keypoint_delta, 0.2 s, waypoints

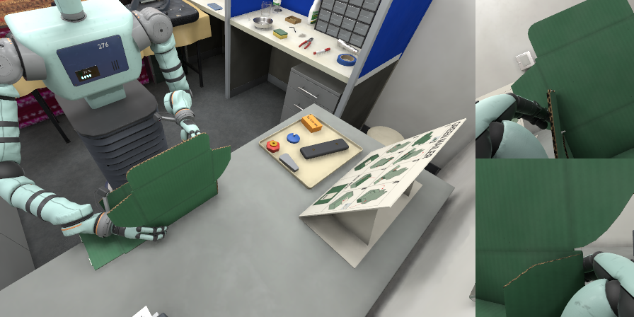R -204 646 314, 73 52 44, 64 -32 -70, 54, tips 17 6 101, 18 73 105, 3 72 105. L -125 574 516, 9 70 -71, -63 59 51, 81, tips 12 12 103, 18 -87 104, 4 -90 105. Base. Camera 1484, 2 75 66, 100 -3 0

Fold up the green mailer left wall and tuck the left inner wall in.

R499507500497506501503501496t472495495i500499500m500500500 L510501493482501511466503492t502497501i501504501 B500500500
